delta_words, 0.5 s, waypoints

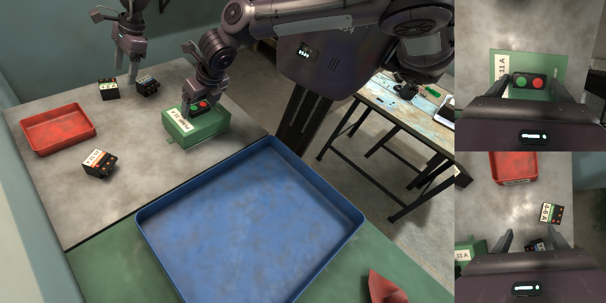R -241 463 647, -24 95 -19, -63 0 78, 74. L -14 485 552, -15 97 19, 77 0 64, 89. Base. Camera 1371, 10 77 63, 99 -13 0

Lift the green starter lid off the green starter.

R right 0 L right 0 cw 1 close 31 B500500500
